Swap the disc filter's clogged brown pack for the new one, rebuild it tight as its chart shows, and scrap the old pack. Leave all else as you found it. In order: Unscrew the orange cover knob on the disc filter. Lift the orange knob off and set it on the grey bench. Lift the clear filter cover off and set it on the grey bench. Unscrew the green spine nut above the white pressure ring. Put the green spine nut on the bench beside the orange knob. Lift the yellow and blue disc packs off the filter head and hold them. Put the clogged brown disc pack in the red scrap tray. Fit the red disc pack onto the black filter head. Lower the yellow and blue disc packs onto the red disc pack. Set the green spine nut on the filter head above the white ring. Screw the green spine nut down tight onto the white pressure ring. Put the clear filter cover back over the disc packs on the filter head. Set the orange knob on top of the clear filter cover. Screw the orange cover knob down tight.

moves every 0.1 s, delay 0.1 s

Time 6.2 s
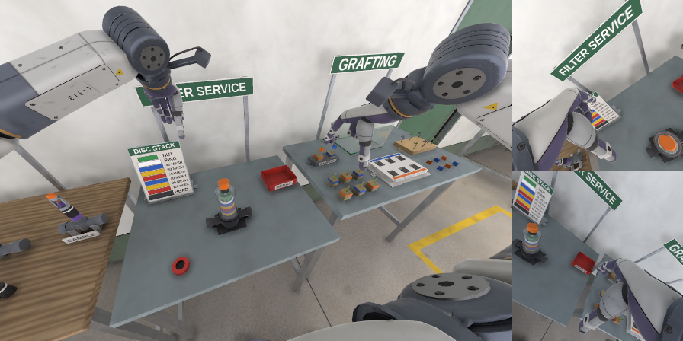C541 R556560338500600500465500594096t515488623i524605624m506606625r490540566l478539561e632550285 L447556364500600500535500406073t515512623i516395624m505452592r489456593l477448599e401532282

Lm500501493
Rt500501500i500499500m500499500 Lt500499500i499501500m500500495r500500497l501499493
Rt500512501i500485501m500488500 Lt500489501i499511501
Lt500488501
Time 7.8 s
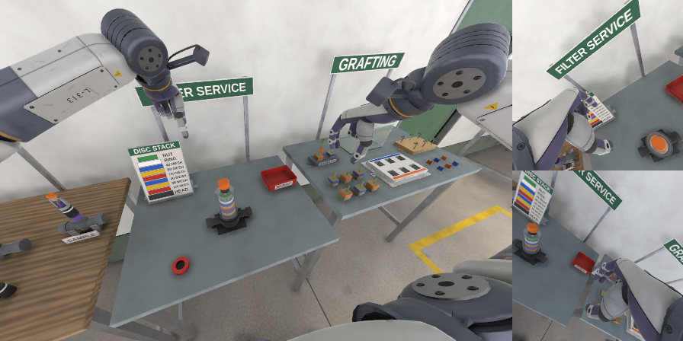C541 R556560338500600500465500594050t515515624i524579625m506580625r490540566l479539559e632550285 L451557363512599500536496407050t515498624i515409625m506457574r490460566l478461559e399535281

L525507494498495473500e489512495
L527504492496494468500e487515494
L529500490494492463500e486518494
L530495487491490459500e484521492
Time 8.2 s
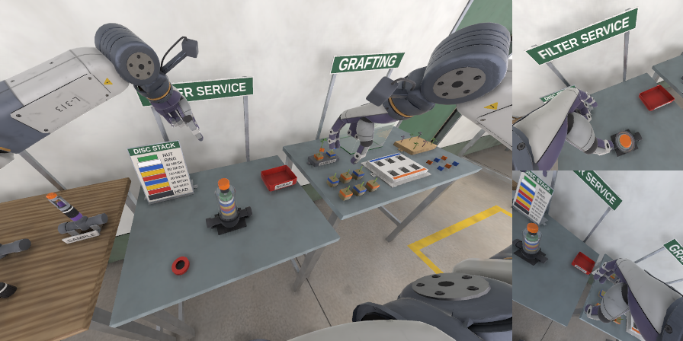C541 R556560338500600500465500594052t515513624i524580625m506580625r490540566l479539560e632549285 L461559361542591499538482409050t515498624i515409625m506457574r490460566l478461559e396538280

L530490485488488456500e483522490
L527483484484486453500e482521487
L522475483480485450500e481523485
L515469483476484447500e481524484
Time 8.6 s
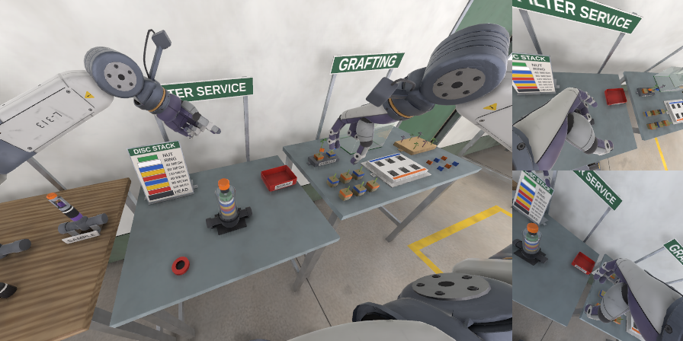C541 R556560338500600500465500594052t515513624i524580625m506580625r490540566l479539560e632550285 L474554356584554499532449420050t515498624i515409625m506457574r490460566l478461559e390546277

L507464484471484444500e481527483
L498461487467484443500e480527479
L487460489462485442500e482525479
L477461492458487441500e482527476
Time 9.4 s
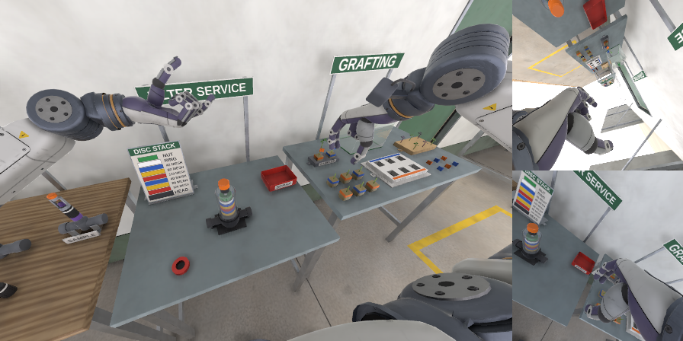C541 R556560338500600500465500594052t515513624i524580625m506580625r490540566l479539560e632550286 L466523349561439550433426492050t515498624i515408625m506457574r490460566l478461559e376564260

L445498501449498437500
L447508501450500438500
L449517499452501438500
L453524497453501439500
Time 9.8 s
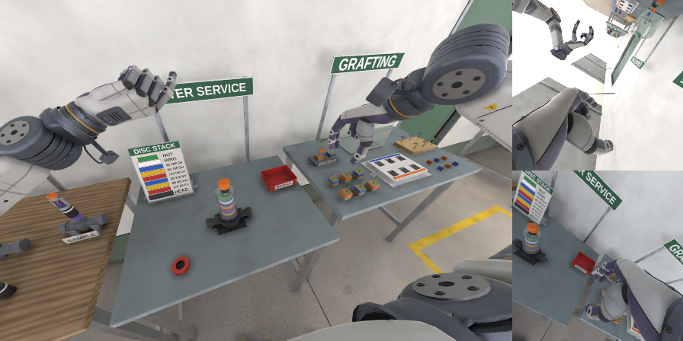C541 R556560338500600500465500594052t515513624i524580625m506580625r490540566l479539560e632550286 L444522351512458590401504515050t515498624i515408625m506457574r490460566l478461559e371571248

L457532494454501439500
L463536491456500441500e492508468
L469540488458499443500e492505467
L474542485461497445500e494502469
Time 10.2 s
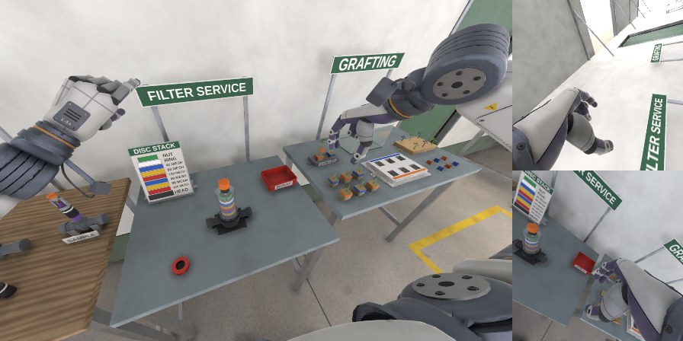C541 R556560338500600500465500594052t515513624i524580625m506580625r490540566l479539560e632550285 L427535349501514599436576490050t515498624i515408625m506457574r490460566l478461559e368576236

L480542483463495448500e495502472
L484543481465494451500e496500473
L488542478467493455500
L492540477469491459500
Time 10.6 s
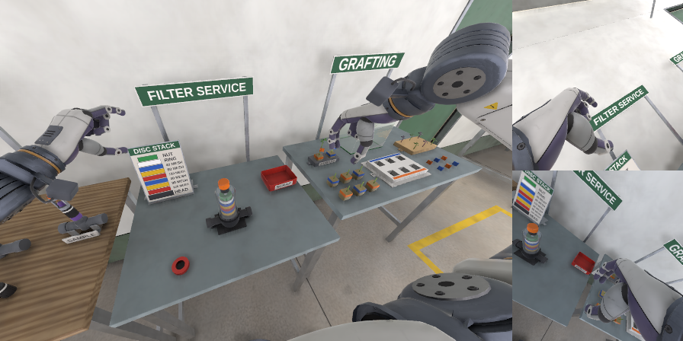C541 R556560338500600500465500594052t515513624i524580625m506580625r490540566l479539560e632549285 L418555341525556579505581442050t515498624i515408625m506457574r490460566l478461559e366577222

L495538476471490463500
L497534476473490468500
L498531476476490472500
L500527477478491476500
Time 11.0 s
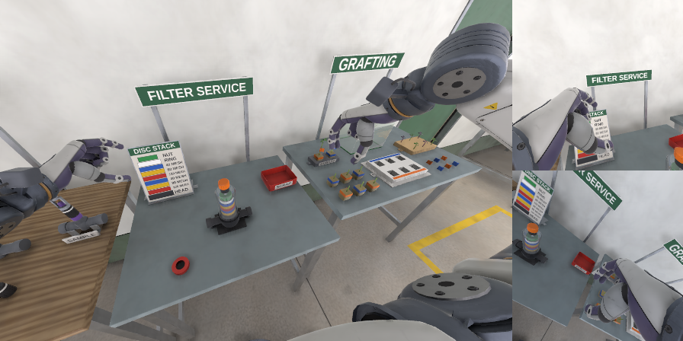C541 R556560338500600500465500594052t515513624i524580625m506580625r490540566l479539560e632550285 L417568333544564563542548423050t515498624i515408625m506457574r490460566l478461559e365576216

L501524479481491480500
L501519483484493484500
L501516486487494488500
L501512489490495491500
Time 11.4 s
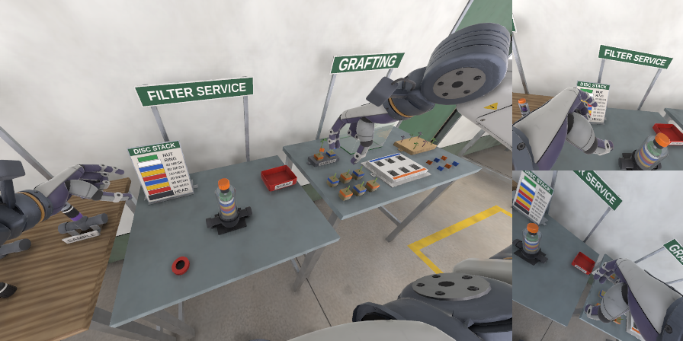C541 R556560338500600500465500594052t515513624i524580625m506580625r490540566l479539560e632550285 L418577324555565553560513421050t515498624i515408625m506457574r490460566l478461559e365574211

L500507493494497495500
L500503496
L500501499499500499500
hold
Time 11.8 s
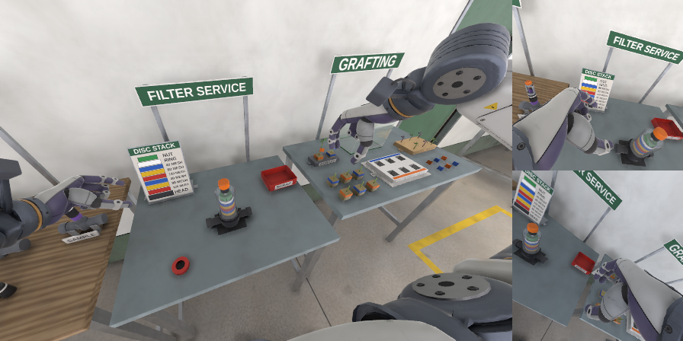C541 R556560338500600500465500594052t515513624i524580625m506580625r490540566l479539560e632550285 L418580321559564549564500423050t515498624i515408625m506457574r490460566l478461559e365573209

hold
hold
L500506500
L500513500
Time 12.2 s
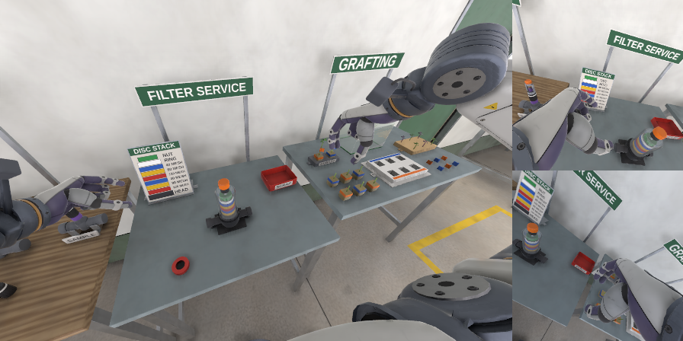C541 R556560338500600500465500594052t515513624i524580625m506580625r490540566l479539560e632550285 L418580321559564549564500423050t515498624i515408625m506457574r490460566l478461559e365573209

L500528500
L500539500
L500550500
L500553500
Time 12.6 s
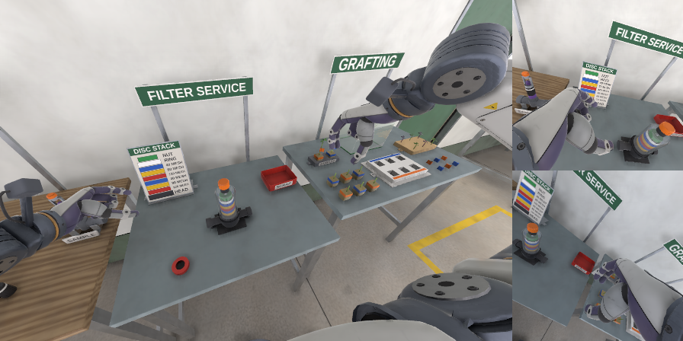C541 R556560338500600500465500594052t515513624i524580625m506580625r490540566l479539560e632550285 L418592321559564549564500423050t515498624i515408625m506457574r490460566l478461559e365575207

L500554499
L500548499
L500537499
L500524500
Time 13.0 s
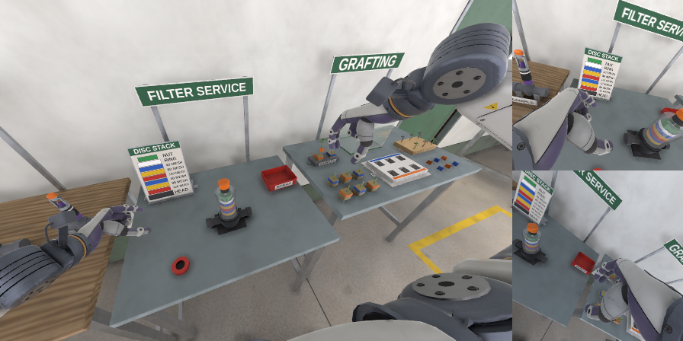C541 R556560338500600500465500594052t515513624i524580625m506580625r490540566l479539560e632550285 L418611321559564549564500423050t515498624i515408625m506457574r490460566l478461559e367581204

L500511501
L500505501
L500501500
hold
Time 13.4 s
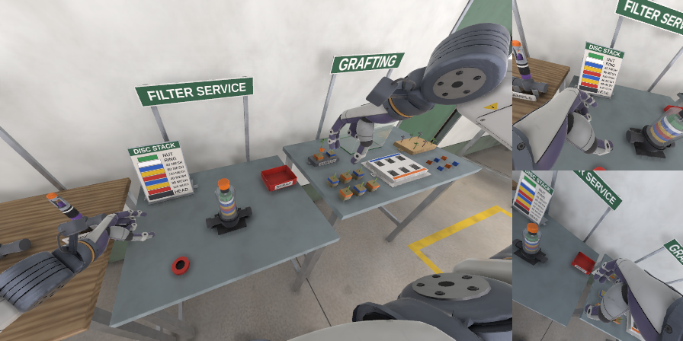C541 R556560338500600500465500594052t515513624i524580625m506580625r490540566l479539560e632550285 L418615321559564549564500423050t515498624i515408625m506457574r490460566l478461559e368584204

hold
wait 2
R499501500500500501500
R496501500499500503500
R492502500497500506500
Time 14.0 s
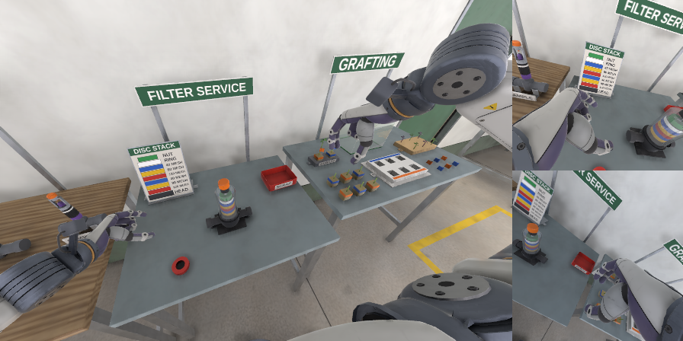C541 R556560338499600500465500594052t515513624i524580625m506580625r490540566l479539560e632550285 L418615321559564549564500423050t515498624i515408625m506457574r490460566l478461559e368584204

R488503499495501509500
R483504499493502513500
R478504498491502517500
R474503498488502520500
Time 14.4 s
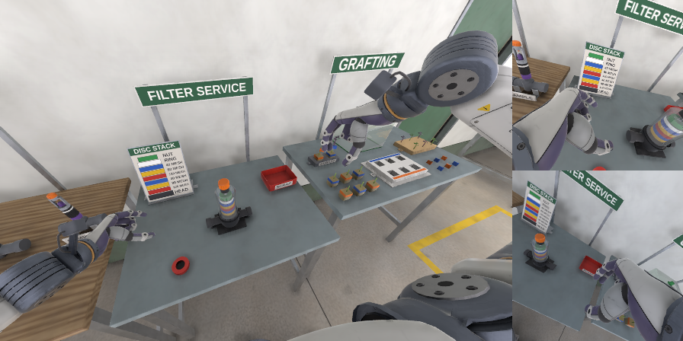C541 R550561338486599493467502594052t515513624i524580625m506580625r490540566l479539560e632551286 L418615321559564549564500423050t515498624i515408625m506457574r490460566l478461559e368584204

R469502497486502524500e497517509
R466499496483503526500e496520512
R462496495479504529500
R460491494475505531500
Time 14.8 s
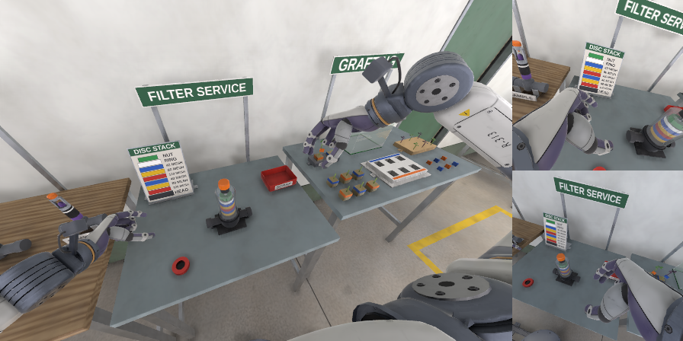C541 R537562335457587475468511594052t515513624i524580625m506580625r490540566l479539560e631557289 L418616321559564549564500423050t515498624i515408625m506457574r490460566l478461559e368584204

R457486493470505534500e491524515
R457480493466504535500e490526516
R458475495462504535500e489522516
R461471497458503534500e487521517
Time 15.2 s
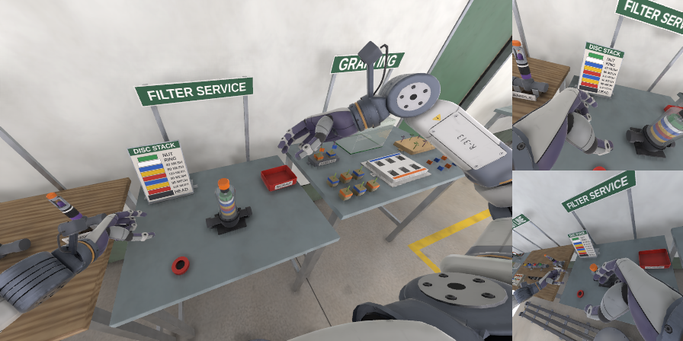C541 R520554332425545452464533587052t515513624i524580625m506580625r490540566l479539560e628565294 L418615321559564549564500423050t515498624i515408625m506457574r490460566l478461559e368584204

R465469499454501532500e486520517
R469467501451499530500e484520518
R473467505449498527500e481518519
R475469510447496525500e482518518
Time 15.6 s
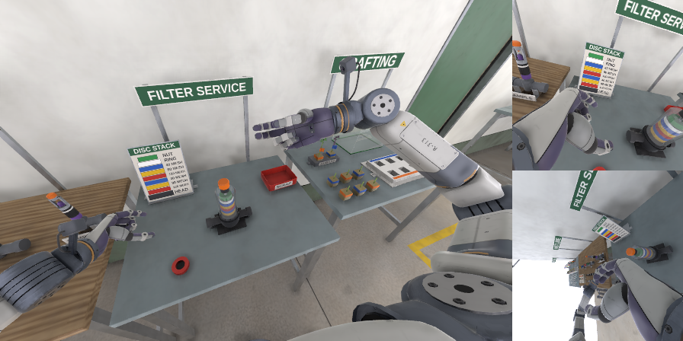C541 R506539331419479445445561558052t515513624i524580625m506580625r490540566l479539560e622572301 L418615321559564549564500423050t515498624i515408625m506457574r490460566l478461559e368584204

R477473515445494522500e480516519
R476478520443492520500e478515520
R475484525441490517500e477513520
R473492528439489514500e474512520
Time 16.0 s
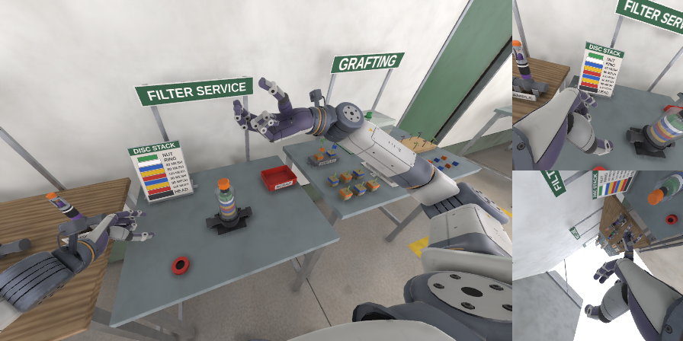C541 R498527338436427476424565503052t515513624i524580625m506580625r490540566l479539560e614579309 L418615321559564549564500423050t515498624i515408625m506457574r490460566l478461559e368584204

R469501530437487511500e474510520
R463511532436486508500e472508521
R456521532432485505500e470505522
R450530530430485501500
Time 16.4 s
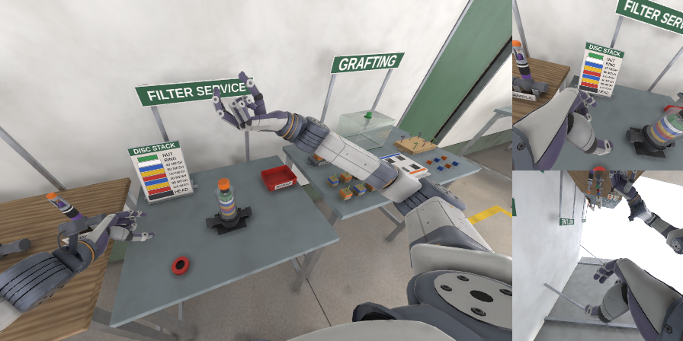C541 R483529354445426540423525441052t515513624i524580625m506580625r490540566l479539560e601583319 L418615321559564549564500423050t515498624i515408625m506457574r490460566l478461559e368584204

R445538525427485498500
R442544519424485495500
R441547512422487492500
R445545505423490490500
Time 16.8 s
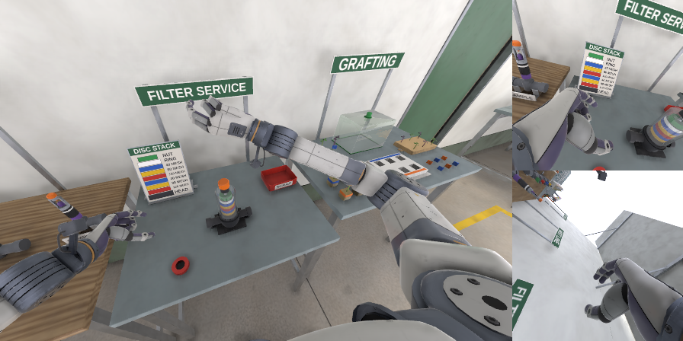C541 R461548363431490572436462433052t515513624i524580625m506580625r490540566l479539560e587582327 L418615321559564549564500423050t515498624i515408625m506457574r490460566l478461559e368584204

R453538499428494488500
R461531494432499487500e468470519
R469523490436504487500e468465517
R476518487440508486500e469464514 L500500500
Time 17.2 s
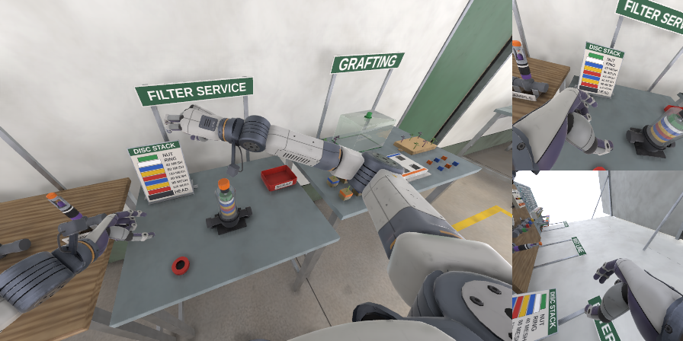C541 R446562361432553550430433475052t515513624i524580625m506580625r490540566l479539560e577574333 L418615321559564549564500423050t515498624i515408625m506457574r490460566l478461559e368584204

R481514485443512485500e472463511
R486512484446516484500e473463508
R490511483449520483500e472461506 Le500497500
R495512483453524482500e474460503
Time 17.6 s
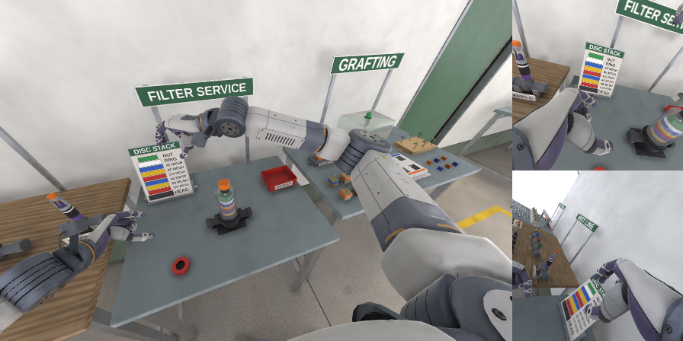C541 R440570354451587506419452533052t515513624i524580625m506580625r490540566l479539560e565562338 L418616321559564549564500423050t515498624i515408625m506457574r490460566l478461559e368585204

R499513483457527481500e473463501
R502513486461530480500e474468499
R505515489465533479500e474467497
R509517492469536479500e476471496
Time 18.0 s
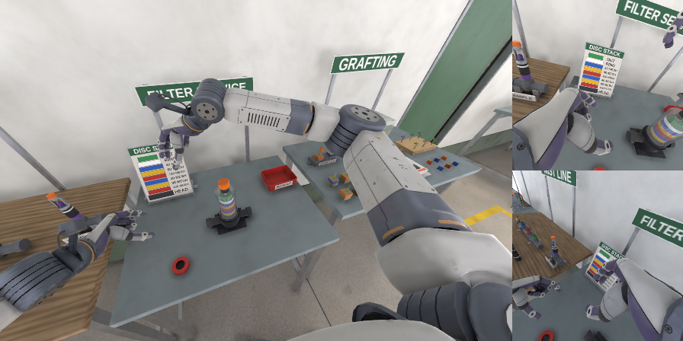C541 R441575346469590470434502575052t515513624i524580625m506580625r490540566l479539560e556547338 L418615321559564549564500423050t515498624i515408625m506457574r490460566l478461559e368584204

R512517495475537479500e477474495
R514517498478539479500e477477494
R516517501483539479500e477478493
R518515503487540479500e478481493
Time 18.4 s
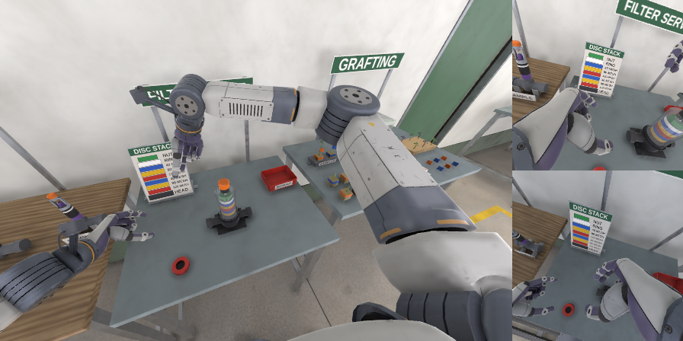C541 R445581344474585454482542589052t515513624i524580625m506580625r490540566l479539560e547537337 L418615321559564549564500423050t515498624i515408625m506457574r490460566l478461559e368584204

R519512505491539479500e478481492
R520510506494538480500e479484492
R521508507497537481500e481486492
R522506507499536482500e482487492
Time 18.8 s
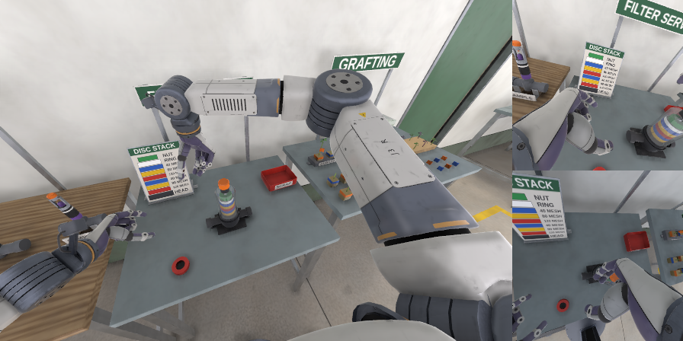C541 R453586346474587457538550578052t515513624i524580625m506580625r490540566l479539560e539530334 L418615321559564549564500423050t515498624i515408625m506457574r490460566l478461559e368584204

R522503507502534483500
R521500507504531484500
R520497506505530484500e485491492
R519495505506527486500e485489492
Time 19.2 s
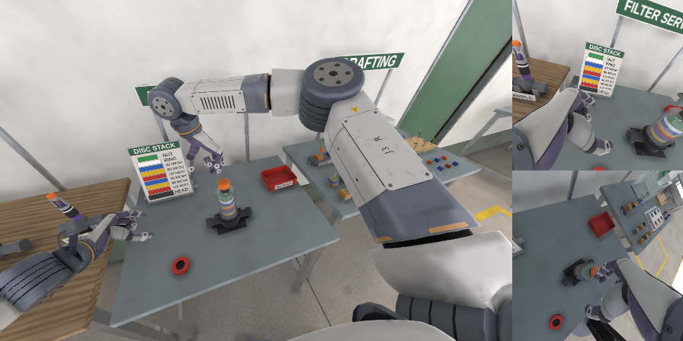C541 R462587350478594473580533550052t515513624i524580625m506580625r490540566l479539560e532525330 L418615321559564549564500423050t515498624i515408625m506457574r490460566l478461559e368584204

R518494505507525487500
R516492504507523488500
R515492504507521489500
R513492503507518490500
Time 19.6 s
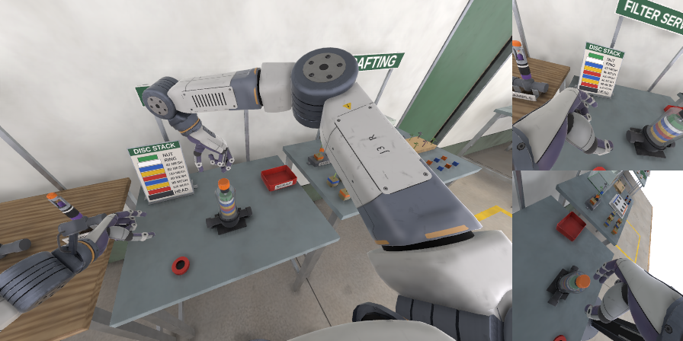C541 R468584352486598486595517527052t515513624i524580625m506580625r490540566l479539560e529523328 L418615321559564549564500423050t515498624i515408625m506457574r490460566l478461559e368584204

R512492502506515491500e492494494
R510492501506513492500e492493494
R508493501505511494500e493494495
R506495501504509495500
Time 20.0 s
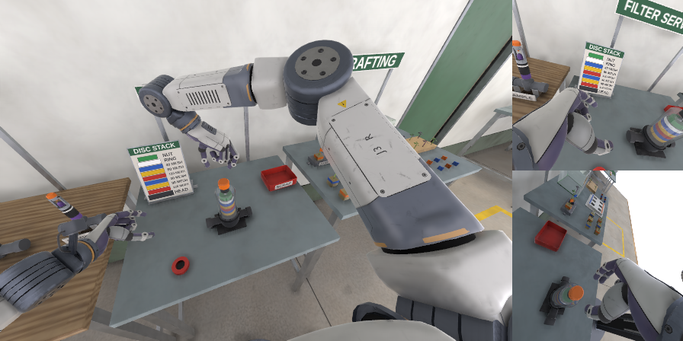C541 R473581353496600497600504507052t515513624i524580625m506580625r490540566l479539560e525520326 L418615321559564549564500423050t515498624i515408625m506457574r490460566l478461559e368584204

R505496501503507496500
R503497501502504497500
hold
hold
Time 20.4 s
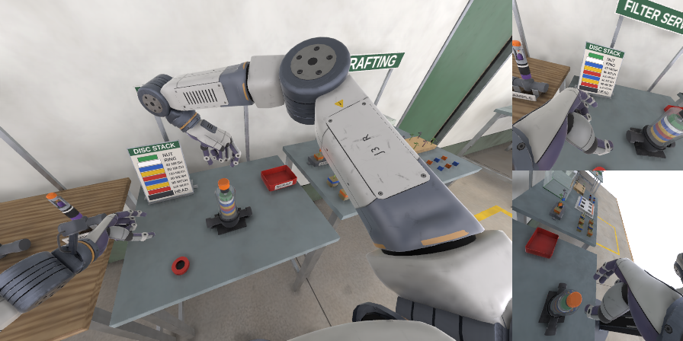C541 R475580353500600500600500500052t515513624i524580625m506580625r490540566l479539560e524520325 L418615321559564549564500423050t515498624i515408625m506457574r490460566l478461559e368584204

hold
R500506500
R500512500e498500499
R499524501e495502499
R498531501e493507501
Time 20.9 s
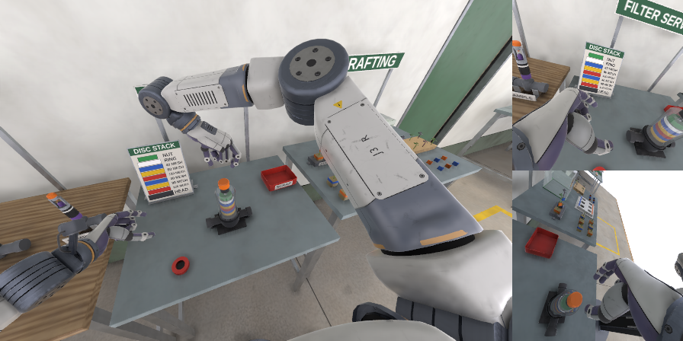C541 R475582353500600500600500500052t515513624i524580625m506580625r490540566l479539560e524520325 L418615321559564549564500423050t515498624i515408625m506457574r490460566l478461559e368584204

R498539501e494516505
R498540501e495519506
R499535501e496517505
R499526501
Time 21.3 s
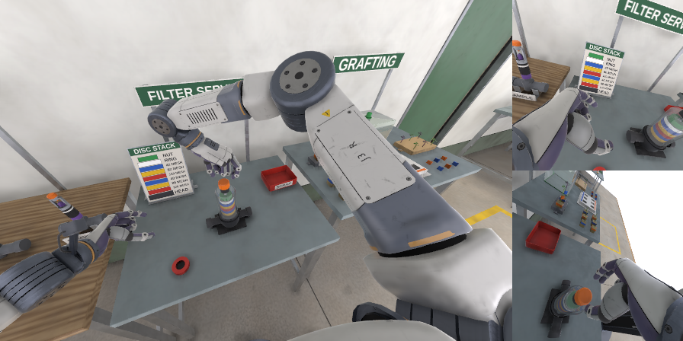C541 R474595354500600500600500500052t515513624i524580625m506580625r490540566l479539560e521525326 L418615321559564549564500423050t515498624i515408625m506457574r490460566l478461559e368584204

R500518500
R500512500
R500507500
hold
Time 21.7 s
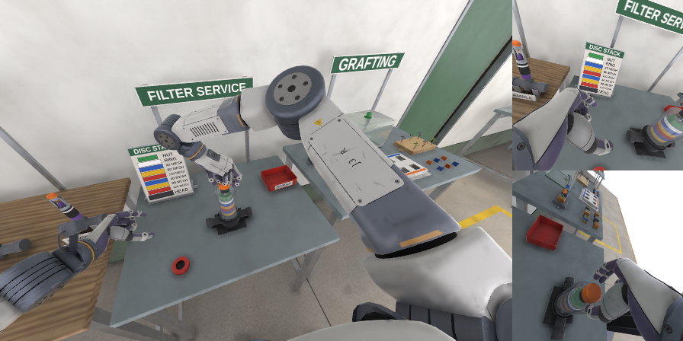C541 R474603354500600500600500500052t515513624i524580625m506580625r490540566l479539560e520529327 L418615321559564549564500423050t515498624i515408625m506457574r490460566l478461559e368584204

R500501500
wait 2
R500501500
R499502501500501500500
hold
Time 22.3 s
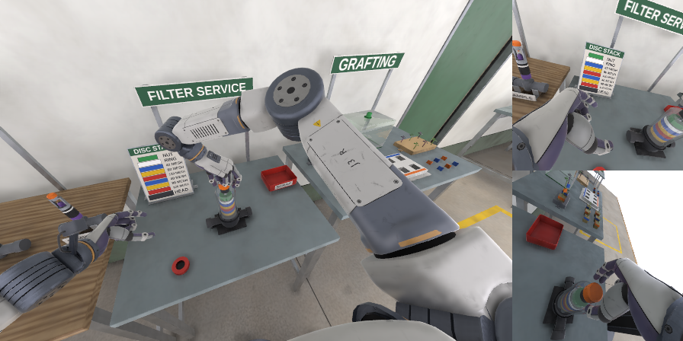C541 R474604354500600500600500500052t515513624i524580625m506580625r490540566l479539560e520530328 L418615321559564549564500423050t515498624i515408625m506457574r490460566l478461559e368584204

hold
hold
Rt500506500i500494500m500494500
Rt500512500i500488500m500488500
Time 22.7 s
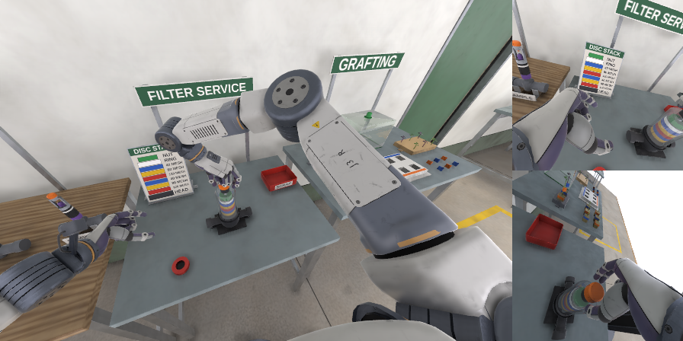C541 R474605354500600500600500499050t515514624i524579625m506580625r490540566l479539560e520530328 L418615321559564549564500423050t515498624i515408625m506457574r490460566l478461559e368584204

Rt500512500i500488500m500488500
Rt500501500i500499500m500499500
Rt501508498i499498499m500498498r500500498l500500499
Rt502521494i499492497m500493496r500500497l500500498
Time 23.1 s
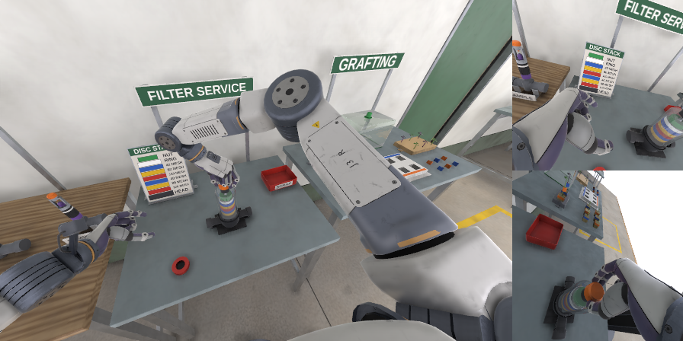C541 R474605354500600500600500499035t515521625i524571626m506571626r490540566l479539560e520530328 L418615321559564549564500423050t515498624i515408625m506457574r490460566l478461559e368584204

Rt503533488i498484495m499485494r500500497l501500497
Rt503532488r500500497
R501500500500499500500t503533488i498483496m500486496r500500497l501501497
R501499500500497500500r500500497
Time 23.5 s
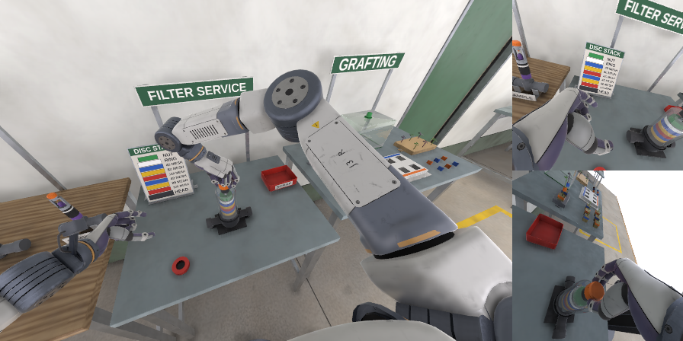C541 R474605354500600500600500499029t515525624i523569624m505568624r490540563l479539557e520530328 L418615321559564549564500423050t515498624i515408625m506457574r490460566l478461559e368584204

R501499500500493500500r500500497l500500498
R501500501500486500500t502529490i498485496m499488496r500500497l500500498
R501500501500477501500t501522493i499490497m499492497l500500498
R501500501500462501500t501518495i499491498m500494498r500501497l500501498e515482499
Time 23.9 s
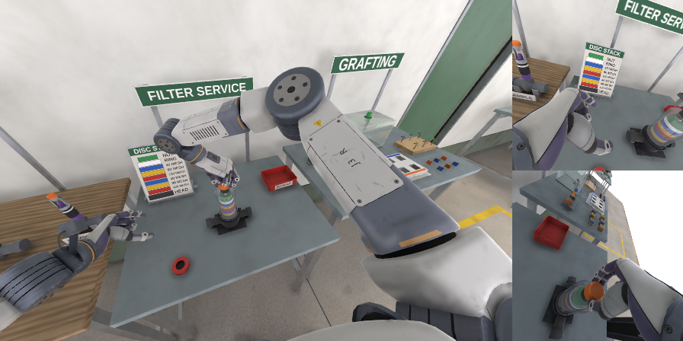C541 R474605354500600500599500512029t515524624i523569625m506568624r490540559l479540554e520529327 L418615321559564549564500423050t515498624i515408625m506457574r490460566l478461559e368584204

R501500500500450500500t502517496i499492498l500501498e525483502
R501500500500442500500i499492498e535490508
R500500500500441500500t502519495r500501499l500501499e546499513
R500500500500441501500t501522493i499489497m500492497
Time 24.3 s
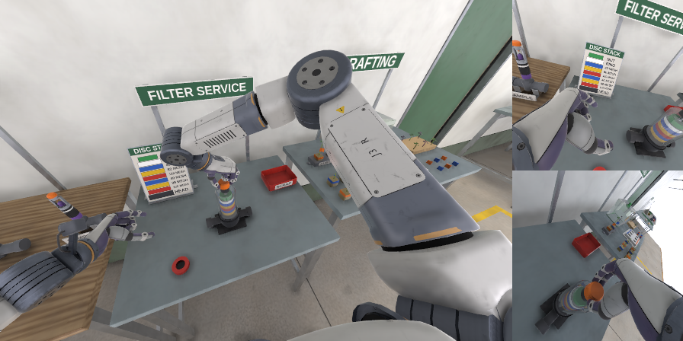C541 R474604355500600500572500569030t516524624i523569625m506568624r490540557l479541552e529524329 L418615321559564549564500423050t515498624i515408625m506457574r490460566l478461559e368584204

R500500500500440501500t501521494i499490497r499501499l500501499
R500499500500441500500t501521494i499489497r499502499
R500499500500441500500t501522493m500491497e553499502
R500499499500441500500t502526491i498486496m499489496
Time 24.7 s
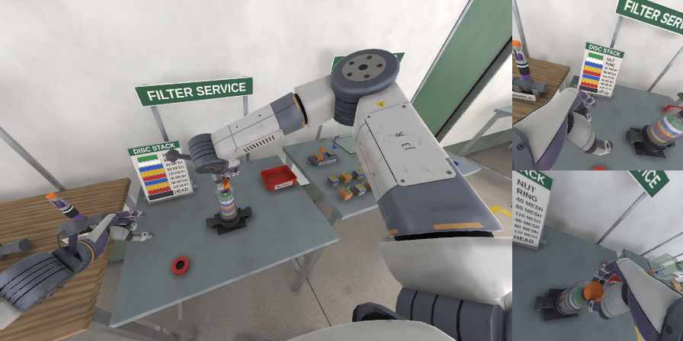C541 R474604354500600500503500600029t516525624i524570625m506568624r490542556l478542551e547523332 L418615321559564549564500423050t515498624i515408625m506457574r490460566l478461559e368584204

R500499499500441501500t503529490i498484496m499487496e551506498
R500499499500447501500t503530489i498483495m499486495
R500499499499452500500m500486495
R500499499499458500500t503528490
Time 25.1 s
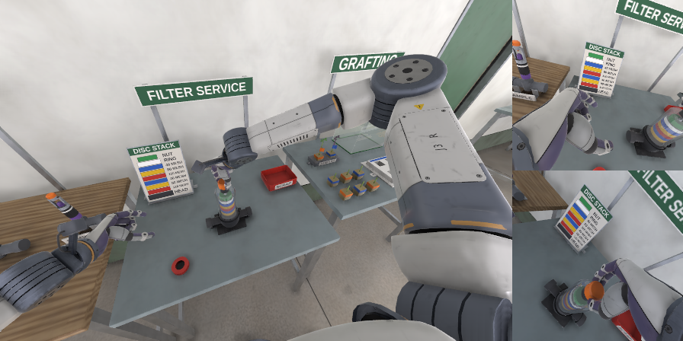C541 R474604354500600501435500576028t515526624i524570625m505568624r490543556l478542551e566525332 L418615321559564549564500423050t515498624i515408625m506457574r490460566l478461559e368584204

R500499499499461500500t503526491i498483495m501487495
R500499499499463501500t503525492i498484496
R500499498499464500500t503524492i498485496m500488496e514536507
R500499498499462500500t503523493i498486496m500489496e510553510
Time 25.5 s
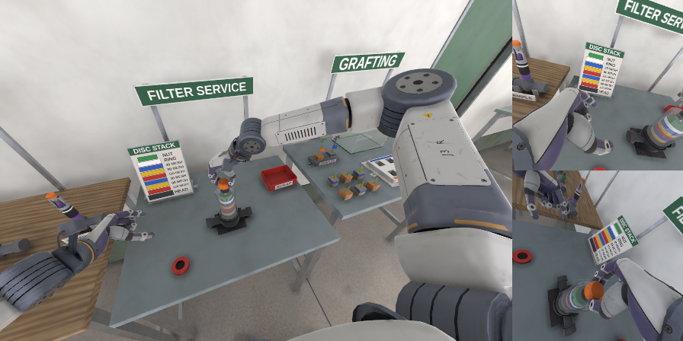C541 R474604355500600501406500534028t514526624i524570625m506568624r490543556l478542551e574530332 L418615321559564549564500423050t515498624i515408625m506457574r490460566l478461559e368584204

R500499498499459500500t504523493
R501499498499454499500t504522493
R501499498499448499500t504521494i498487497
R501499498498443499500
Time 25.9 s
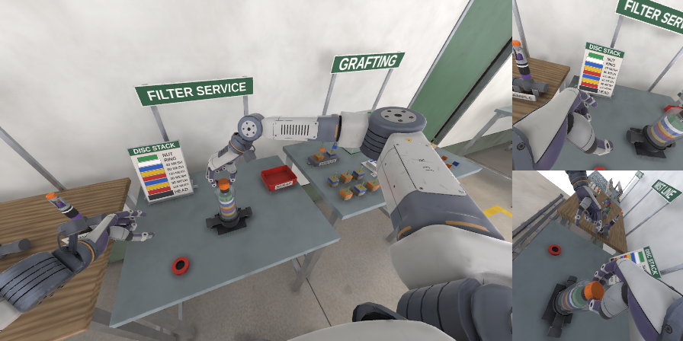C541 R474604355500600502402500480029t515526624i524570625m506569625r490543556l478542551e575547335 L418615321559564549564500423050t515498624i515408625m506457574r490460566l478461559e368584204

R501499498498440499500t504522493e451516508
R501498498498440499500
R502498498499439499500
R502498498499439499500t504523493i498486496e436500498
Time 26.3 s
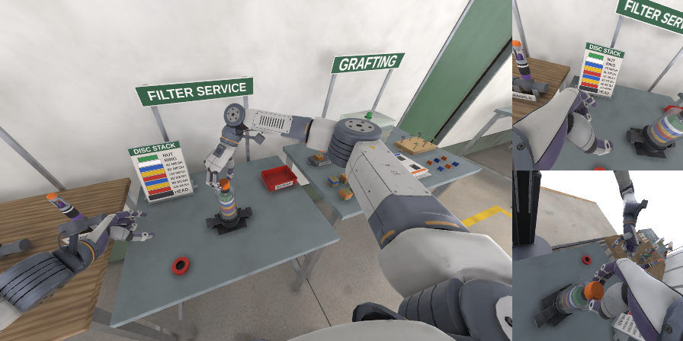C541 R473604355499600501443501418029t515525624i524570625m506569625r490543556l478542551e559555338 L418616321559564549564500423050t515498624i515408625m506457574r490460566l478461559e368584204

R502498498499439498500
R502498498500441498500
R502498498500441498500e449484488
R502498499500442499500e457468486
